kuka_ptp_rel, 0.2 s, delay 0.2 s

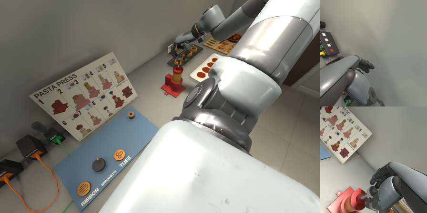R joints 24 134 -85 102 21 33 78, 346 -628 262, 1 0 -100, 100 9 1, 34, tips 17 21 124, 26 72 124, 6 72 124, -13 40 67. L joints -18 50 38 127 -88 47 -94, 474 281 495, 50 -87 4, -82 -45 36, 96, tips 17 13 122, 29 -106 123, 6 -107 125, -18 -107 121. Torso joints 758. Base. Head -56 55. Camera 90 -60 681, 32 -47 -82, -83 -56 0

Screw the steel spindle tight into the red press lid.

R: PTP_REL {A1 -0.80, A2 -8.02, A3 5.65, A4 -13.74, A5 -11.65, A6 17.26, A7 -9.51}
R: GRIP(34.2)
L: PTP_REL {A1 0.00, A2 -0.08, A3 0.00, A4 -0.13, A5 0.13, A6 0.04, A7 -0.21}
